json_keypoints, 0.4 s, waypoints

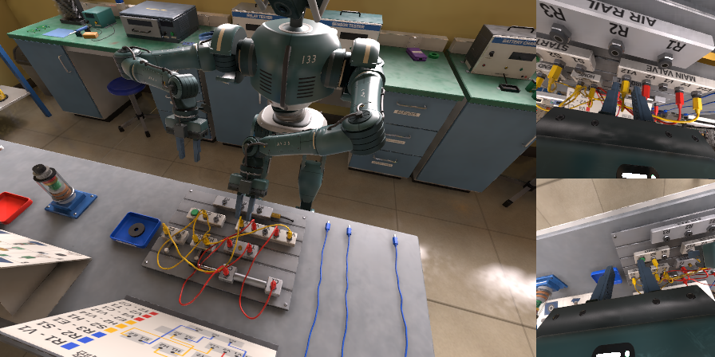R 371 -243 176, 30 0 -95, 0 100 0, 40. L 471 -38 73, 66 0 -75, 0 100 0, 23. Base. Camera 860 141 710, -65 -17 -74, -27 96 1
{"right": {"points": [335.4, -242.9, 290.9, 371.2, -272.9, 176.3, 371.0, -212.5, 176.3]}, "left": {"points": [391.6, -37.3, 163.1, 470.8, -15.9, 72.8, 470.8, -59.3, 72.9]}, "base": [0.0, 0.0, 0.000]}

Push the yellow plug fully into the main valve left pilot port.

{"right": {"points": [335.6, -242.9, 290.8, 371.4, -272.9, 176.2, 371.1, -212.5, 176.2]}, "left": {"points": [366.2, -25.1, 228.3, 434.6, -0.7, 129.5, 434.6, -51.1, 129.8]}}
